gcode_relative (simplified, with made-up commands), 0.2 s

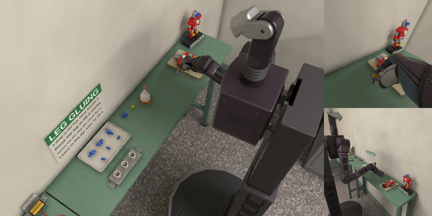R 407 -322 75, 49 19 -85, 37 -93 0, 4, tips 12 27 104, 13 50 106, 5 37 56, -8 35 50, -18 34 45. Base. Camera -13 645 1228, 27 -51 -81, -88 -47 0

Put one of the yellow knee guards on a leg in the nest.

G91 G1 X-22.8 Y-39.9 Z-4.4 A0.3 B0.0 C-7.1 S0.0
M100 (thumb) 0.3 1.0 0.1
M100 (middle) 0.0 0.2 -1.1
M100 (ring) 0.0 1.0 -1.2
